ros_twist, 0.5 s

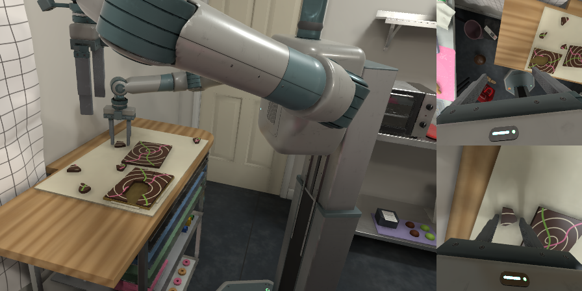R 622 -529 30, 0 0 -100, -100 8 0, 59. L 585 104 413, 0 0 -100, 0 -100 0, 128. Base. Camera 421 842 634, -17 -90 -40, -99 14 10

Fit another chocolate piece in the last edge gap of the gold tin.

right_twist: {linear: {x: -0.001, y: 0.000, z: 0.003}, angular: {x: 0.00, y: 0.00, z: 0.00}}
right_gripper: {position: 0.043}
left_twist: {linear: {x: 0.000, y: 0.000, z: 0.000}, angular: {x: 0.00, y: 0.00, z: 0.00}}
left_gripper: {position: 0.128}
cmd_vel: {linear: {x: 0.000, y: 0.000}, angular: {z: 0.000}}
